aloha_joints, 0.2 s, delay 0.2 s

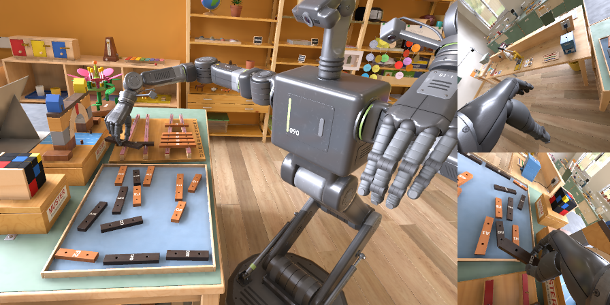R joints 81 92 -83 82 119 -55 -49, 425 -566 111, -1 0 -100, 88 47 -1, 10, tips 15 29 124, 15 64 126, 7 44 67, -10 41 60, -22 41 55. L joints 98 65 -37 111 83 -113 38, 415 341 403, 0 0 -100, -100 0 0, 96, tips 15 12 123, 21 -106 124, 4 -106 125, -13 -107 122, -28 -104 102. Torso joints 214. Base. Camera 805 450 586, -60 -67 -44, -76 65 7
[1.703, 1.127, -0.644, 1.943, 1.441, -1.976, 0.669, 1.00, 0.015, 0.012, 0.123, 0.021, -0.106, 0.124, 0.004, -0.106, 0.125, -0.013, -0.107, 0.122, -0.028, -0.104, 0.102, 1.422, 1.614, -1.446, 1.425, 2.082, -0.963, -0.862, 0.10, 0.015, 0.029, 0.124, 0.015, 0.064, 0.126, 0.007, 0.044, 0.067, -0.010, 0.041, 0.060, -0.022, 0.041, 0.055, 0.214, 0.000, 0.000, 0.000]

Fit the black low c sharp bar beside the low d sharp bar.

[1.703, 1.127, -0.644, 1.943, 1.441, -1.976, 0.669, 1.00, 0.015, 0.012, 0.123, 0.021, -0.106, 0.124, 0.004, -0.106, 0.125, -0.013, -0.107, 0.122, -0.028, -0.104, 0.102, 1.410, 1.597, -1.447, 1.238, 2.262, -1.215, -1.329, 0.00, 0.016, 0.035, 0.124, 0.016, 0.058, 0.124, 0.007, 0.044, 0.068, -0.010, 0.041, 0.060, -0.021, 0.040, 0.055, 0.214, 0.000, 0.000, 0.000]
